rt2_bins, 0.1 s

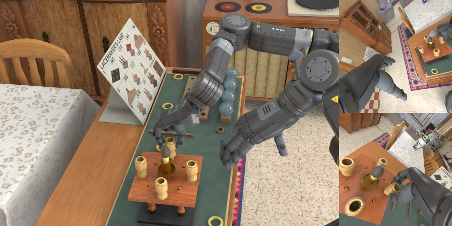R 550 -58 199, 2 1 -100, 97 -26 2, 26, tips 15 25 124, 24 66 126, 6 66 125, -10 42 56, -22 41 51. L 380 246 432, 0 0 -100, -100 0 0, 96, tips 15 12 123, 21 -106 124, 4 -106 125, -13 -107 122, -28 -104 102. Base. Camera 545 818 994, 0 -79 -61, -100 4 -6

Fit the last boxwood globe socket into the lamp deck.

0 128 128 125 128 128 128 226 128 128 128 128 128 128 128 128 128 128 128 128 128 128 128 128 128 128 128 128 128 0 128 128 128 128 128 128 128 128 128 128 128 128 128 128 128 128 128 128
